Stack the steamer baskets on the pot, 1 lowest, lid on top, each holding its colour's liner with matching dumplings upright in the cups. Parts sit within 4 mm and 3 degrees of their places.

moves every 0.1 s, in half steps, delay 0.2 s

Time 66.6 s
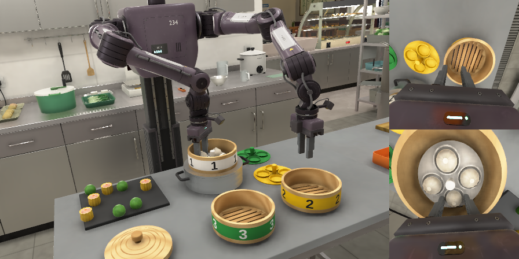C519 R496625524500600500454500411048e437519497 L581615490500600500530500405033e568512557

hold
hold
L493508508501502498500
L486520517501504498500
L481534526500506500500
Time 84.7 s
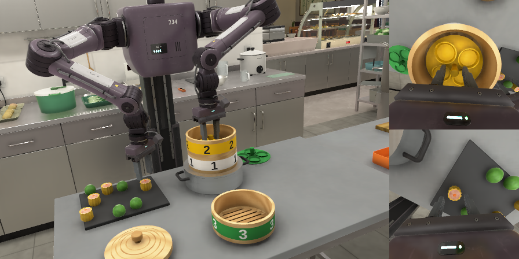C519 R443632508500600500454500411048e383521499 L505608520500600500415500447040e560500552

hold
R500514500
R500528500
R499532502
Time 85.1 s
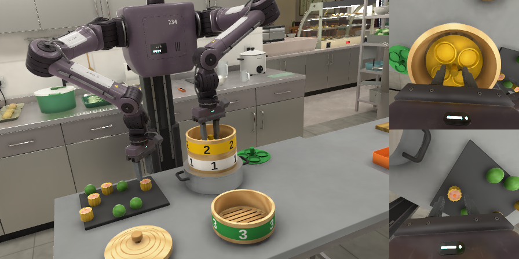C519 R443633507500600500454500411048e383521499 L505608520500600500415500447040e560500552

R501530503
R501526503
R501522503
R499512502
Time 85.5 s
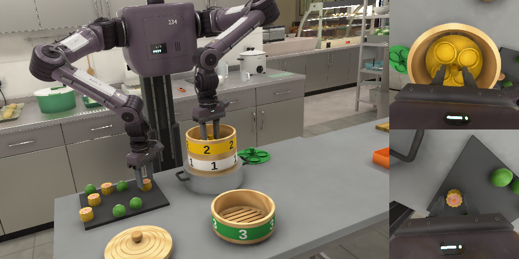C519 R443641507500600500454500411048e385525499 L505608520500600500415500447040e560500552

R499502502
hold
R501498503498500499486
hold
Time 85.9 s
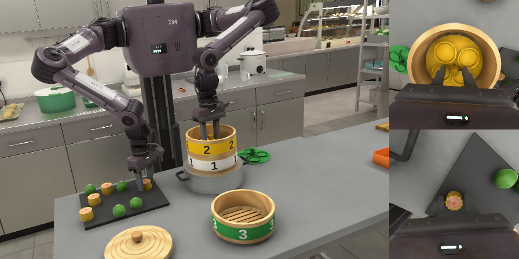C519 R443643507500600500454500411048e385526499 L505608520500600500415500447040e560500552

hold
hold
hold
hold
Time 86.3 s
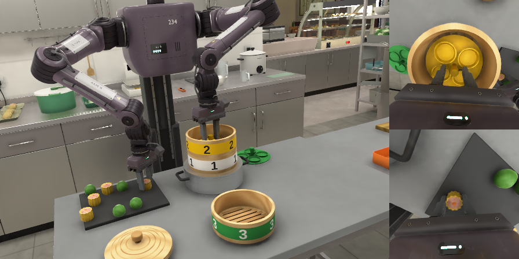C519 R443643507500600500454500411035e385526499 L505608520500600500415500447040e560500552

hold
R499486502
R501472503
R501456503
R501448503e495470496
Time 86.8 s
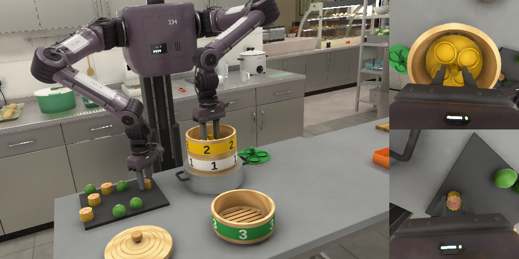C519 R443642507500600500454500411034e385525499 L505608520500600500415500447040e560500552

R503452503e497470495
R503464503e501482498
R501476503e497494501
R501486503e500498500
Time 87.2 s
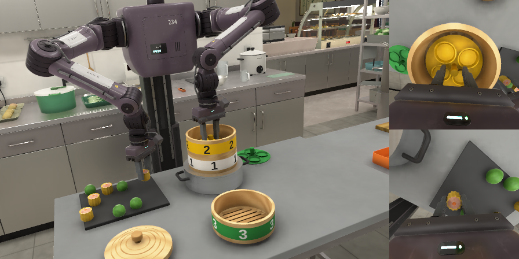C519 R444631507500600500454500411034e382519499 L505608520500600500415500447040e560500552

hold
hold
hold
R501480503 L503480503500500500493
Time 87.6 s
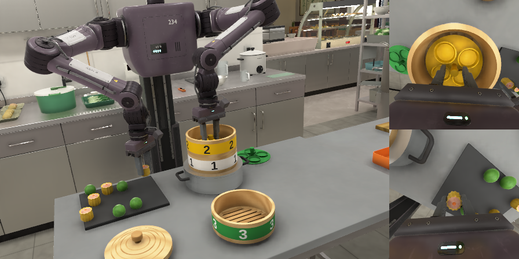C519 R444628507500600500454500411034e382518499 L505608520500600500415500447040e560500551

R501458503 L508460502
R505434504 L521444498500494500500
R511418506 L540436494500490500500
R523404505 L567444488500484500500
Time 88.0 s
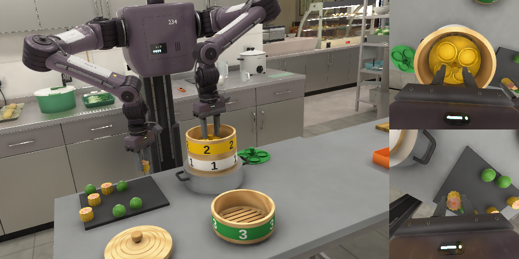C519 R444620507500600500454500411034e380515499 L507600519500600500416500445038e563496554

R537400508 L588460482500478500500
R556408509e555436480 L600480477500474500500e535488543
R572420510e581420477 L604494477500474500500e525494533
R587438511e600432482 L603504478500474500500
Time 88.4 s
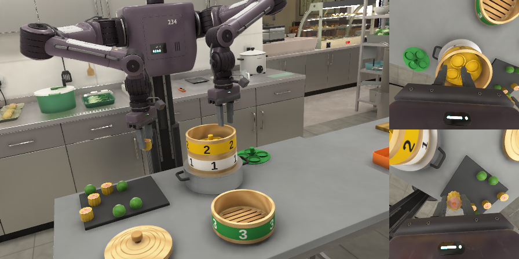C519 R450601508501600500454500411034e381508498 L522591515500600500424500435033e569492562

R598458515e611440489 L602510478500474500500
R604478516e615462495 L600516477501474498500
R606490515e614492499 L597522479499474497500
R608500516e611504506 L593532477498476499500
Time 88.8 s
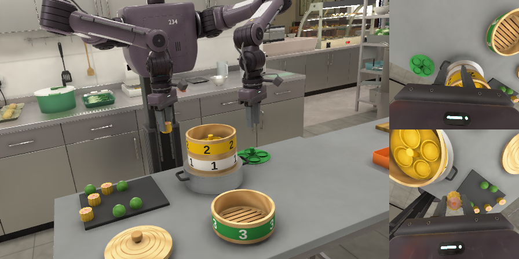C519 R471589510500600499454499411034e402492494 L545593510499600500439500421033e575492569

R606506515 L588544480500478500500
R605512514 L577558483500480500500
R600522515 L564570485499482497500
R586536513 L544576489499488497500e489560475
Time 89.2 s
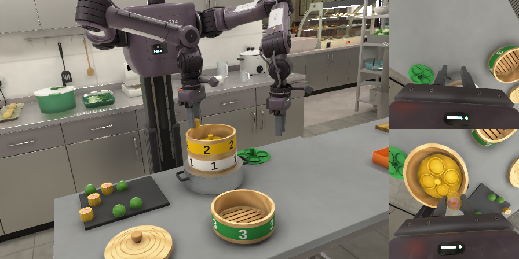C519 R495590513500600500454500411034e427492496 L566602504499600500454500411033e577497571

R567544509 L525574493498492499500e488560477
R540546506 L511564497e487550483
R518544504 L502548501
R504530501 L497528503501500498500
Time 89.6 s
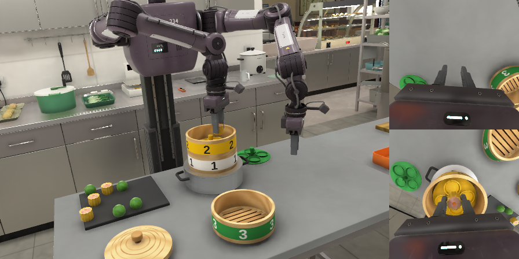C519 R515600516500600500454500411034e448499502 L576620502499600500462500407033e575510566

R497514501 L496512499
R496506501 L496506501
hold
hold
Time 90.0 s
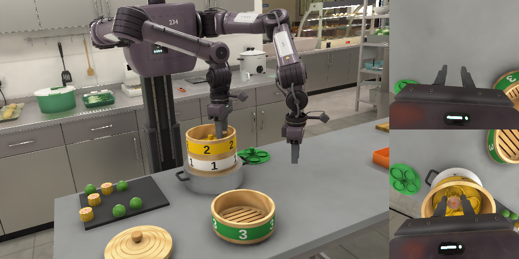C519 R515605516500600500454500411034e450502503 L576625502500600500462500407033e574513565

hold
hold
hold
R494498500 L493496502
R492498499 L493496502
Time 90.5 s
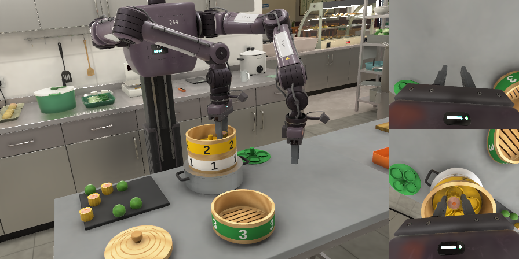C519 R516605516500600500454500411034e450503503 L576625502500600500462500407033e574514565

hold
hold
hold
R497516501
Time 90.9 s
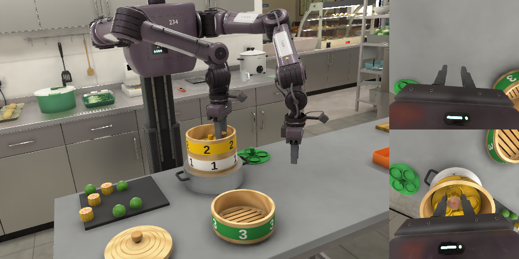C519 R515605516500600500454500411034e449503502 L575625502500600500462500407033e574514565

R497530501
R497524501
R498510499500500500514
R497502501
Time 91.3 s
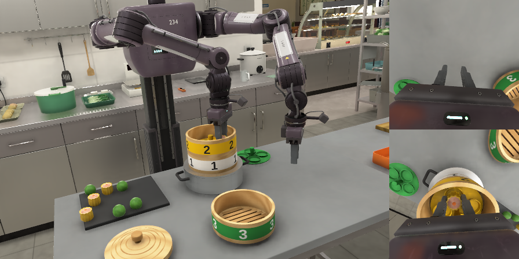C519 R515609516500600500454500411034e450505503 L576625502500600500462500407033e574514565

hold
hold
hold
hold
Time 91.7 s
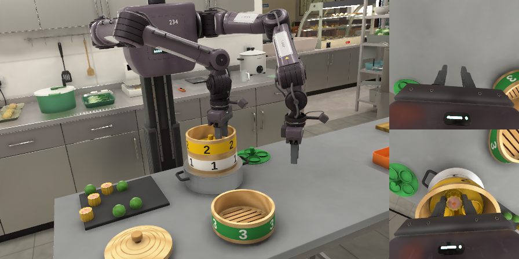C519 R515610515500600500454500411048e450506503 L576625502500600500462500407033e574514565

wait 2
R497480501
R496458501
R490438499
R480424498
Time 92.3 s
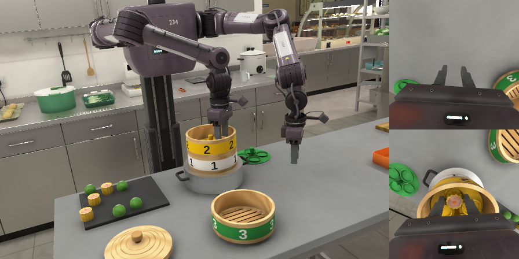C519 R515606515500600500454500411048e449503503 L576625502500600500462500407033e574514565

R457424490
R430434484
R408458479
R398484476e409480475
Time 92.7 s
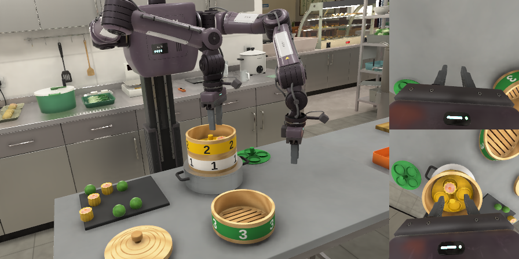C519 R508591514500600499454500411048e443496500 L576625502500600500462500407033e574514565

R395504475
R397514475
R398522476
R398524476
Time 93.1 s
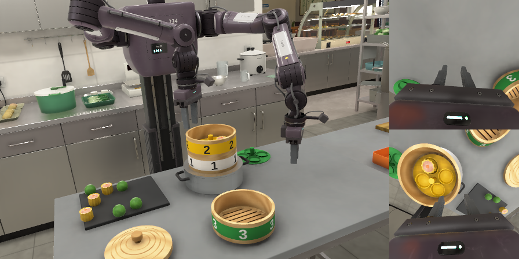C519 R486589508500600500454500411048e422491495 L575625502500600500462500407033e574513564

R398524478
R396524477e403506513
R397524475
R398522476
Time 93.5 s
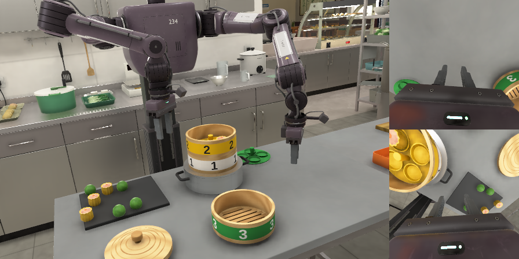C519 R464594503500600500454500411048e400494494 L576625502500600500462500407033e574513565

R400522477
R400524477e407532542
R398526476e411536549
R398528476e417536555
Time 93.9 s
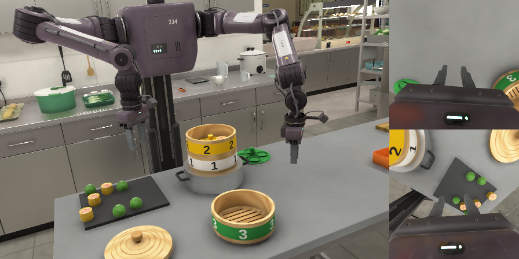C519 R441600497500600500454500411048e378496501 L575625502500600500462500407033e574513565

R402534477e432536554
R406542478e444534551
R414554479e459528542
R426566483e476526528 Le496504494
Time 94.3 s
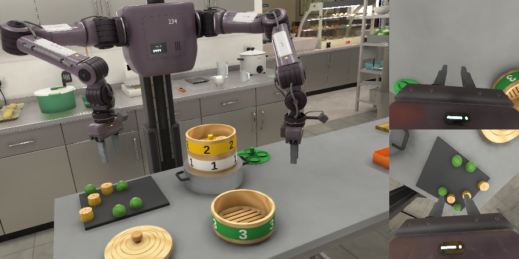C519 R419607492500600500454500411048e358505514 L575625502500600500462500407033e574513564

R444572486e493522510
R461572492e506518494
R480560496
R492546499
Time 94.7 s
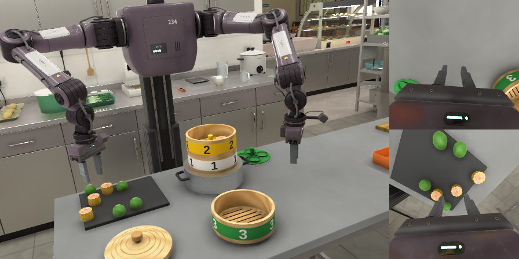C519 R403625488500600500454500411048e352512521 L575625502500600500462500407033e574513564

R497530503
R499514504
R501504503
hold
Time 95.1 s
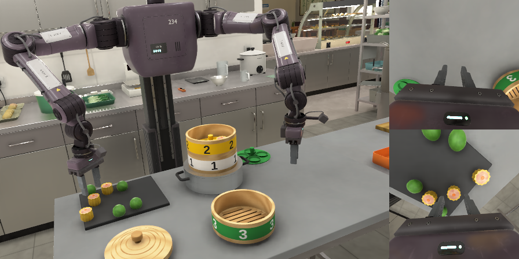C519 R402632487500600500454500411048e354513519 L575625502500600500462500407033e574514564

hold
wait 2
R503498503
R505498504
hold
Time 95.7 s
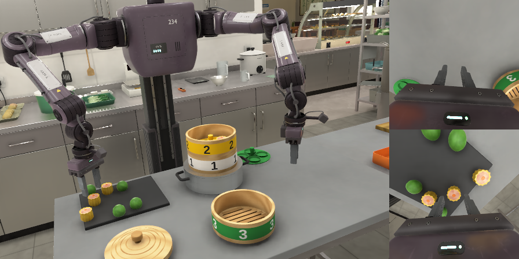C519 R402633487500600500454500411048e354514519 L575625502500600500462500407033e574513564

hold
hold
R499512502
R499526502e512516489
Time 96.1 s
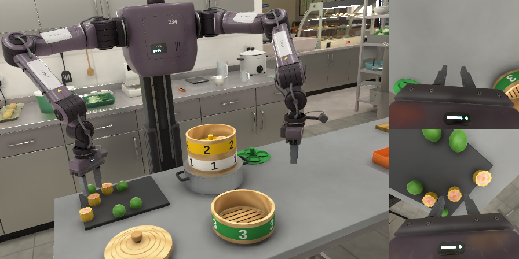C519 R402633487500600500454500411048e355514518 L575625502500600500462500407033e574513564

R499532502
R501530503
R501526503
R499522502
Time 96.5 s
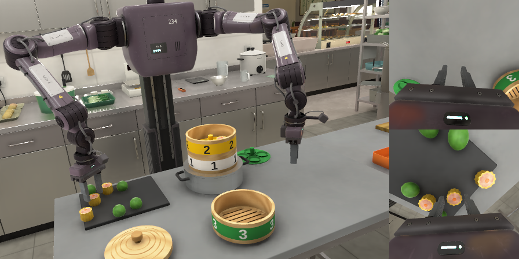C519 R402638487500600500454500411048e356516517 L575625502500600500462500407033e574513564

R501512504
hold
hold
R499498502500500500486
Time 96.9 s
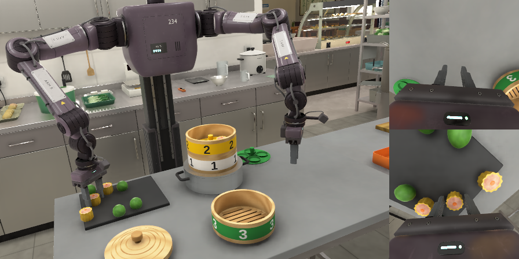C519 R402643488500600500454500411048e358518515 L575625502500600500462500407033e574513564

hold
hold
hold
hold
hold
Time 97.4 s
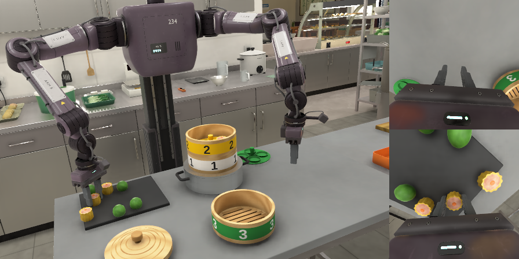C519 R402643487500600500454500411035e358518515 L575625502500600500462500407033e574513564

R501496503
R501484503
R503468503
R515454507
R527446515
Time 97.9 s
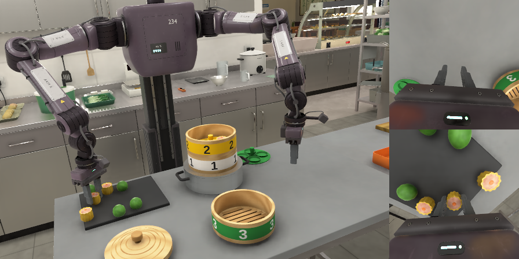C519 R402639487500600500454500411034e357517516 L575625502500600500462500407033e574513564

R531454514
R527468513
R518482508
R511490506 L499498502
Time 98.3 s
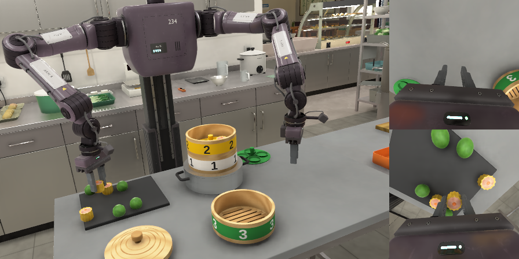C519 R408630490500600500454500411034e355515517 L575625502500600500462500407033e574513564

hold
hold
hold
hold
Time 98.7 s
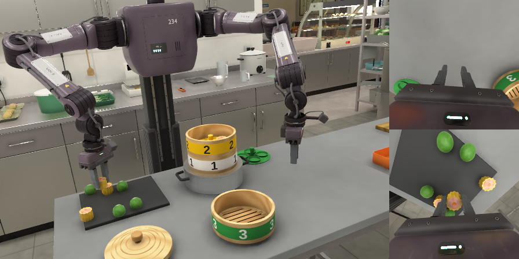C519 R410629490500600500454500411034e356515517 L575625502500600500462500407033e574513564

R512484508
R529470514
R548462520
R565456527
R578450533
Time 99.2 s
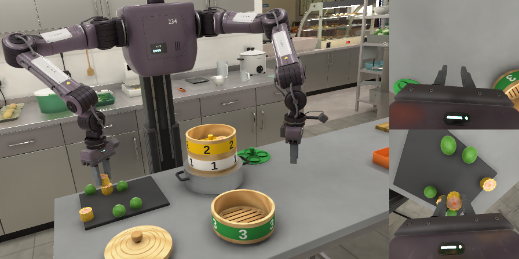C519 R413626491500600500454500411034e356514517 L575625501500600500462500407033e574513564

R585446536e553488452
R587446536
R587446536
R588448539
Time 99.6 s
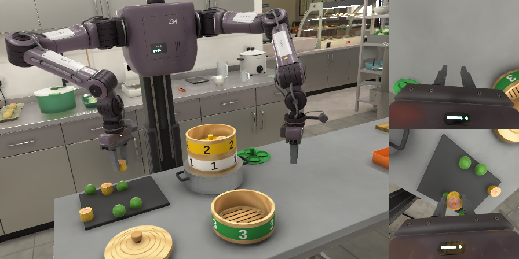C519 R432614499500600500454500411034e367512506 L575625502500600500462500407033e574513564

R590448539e591476451
R588448539e602450457 Le496504494
R589446537e609430468
R589448537e609430480
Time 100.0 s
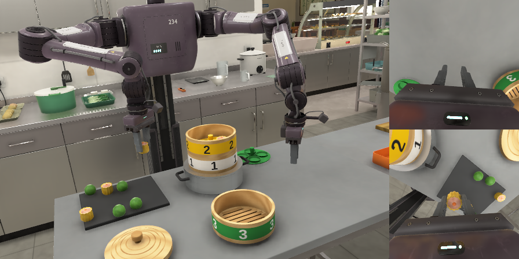C519 R449604506500600500454500411034e381509498 L575625502500600500462500407033e574513564

R589450537e607436492
R590456539e603456499
R592468540e601478505
R592494540e604500510
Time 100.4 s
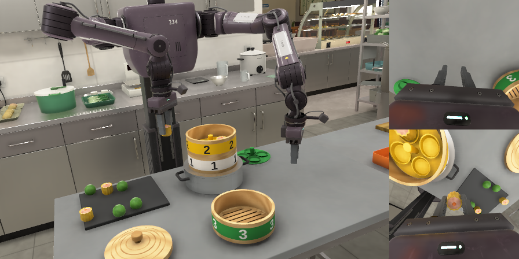C519 R470592513500600500454500411034e405494494 L575625502500600500462500407033e574513565

R587520536
R563548526
R537566516
R515566507
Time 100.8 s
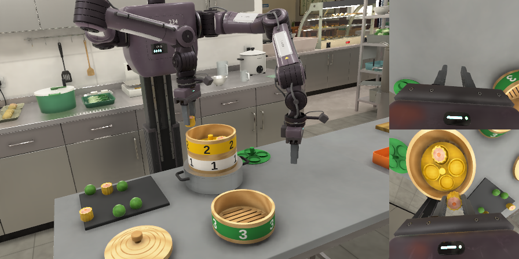C519 R490591521499600500454500411034e428493495 L576625502500600500462500407033e574513565

R501556503
R496542501
R497528501e501528498
R497518501
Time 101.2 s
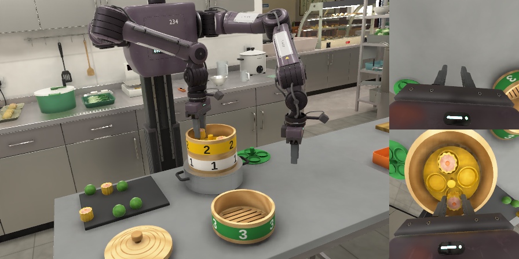C519 R496606523499600500454500411034e437503496 L575625502500600500462500407033e574513565

R497510501500500500514
hold
hold
hold
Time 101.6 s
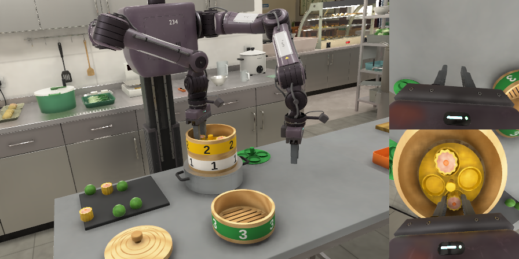C519 R496610523500600500454500411035e437506496 L576625502500600500462500407033e574513565

hold
hold
hold
hold
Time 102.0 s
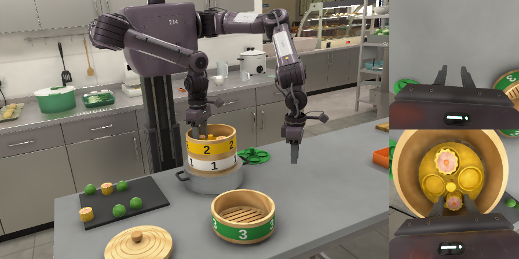C519 R496610523500600500454500411048e437506496 L576625502500600500462500407033e574513565

hold
hold
R494500500
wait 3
R497480501
R496458501
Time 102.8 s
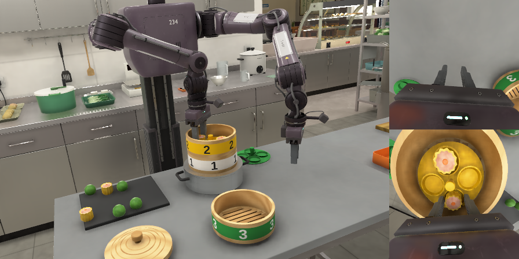C519 R495610523500600500454500411048e436506496 L575625502500600500462500407033e574513565

R492438499
R485426495500504500500
R464426482500514500500e455436496
R439436466500522500500e430436495
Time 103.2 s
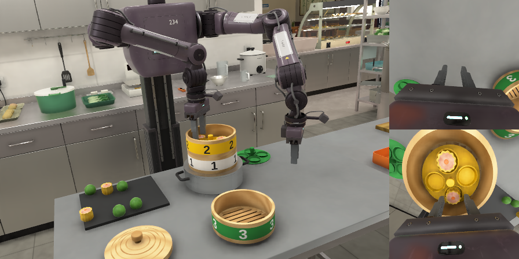C519 R495602523500600500454500411048e434502496 L576625502500600500462500407033e574513565

R422466454500528500500e413468491
R411498449500532500500
R410518446500532500500
R414530447500532500500
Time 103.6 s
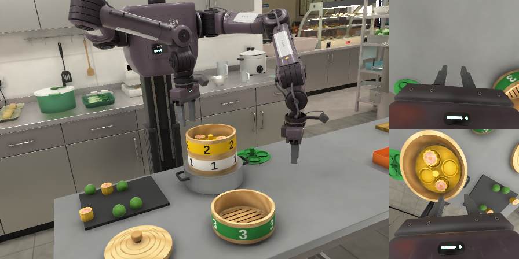C519 R481589515500600500438500421048e413491494 L575625502500600500462500407033e574513564

R417538450500530500500
R417540452500530500500
R417542452500532500500
R417542450499532502500
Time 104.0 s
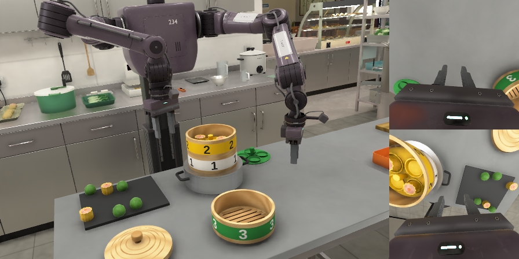C519 R464595504500600500423500436048e398495494 L575625502500600500462500407033e574513565

R417540450499530502500
R417540450498530499500
R417540450498530499500
R417540450500530500500
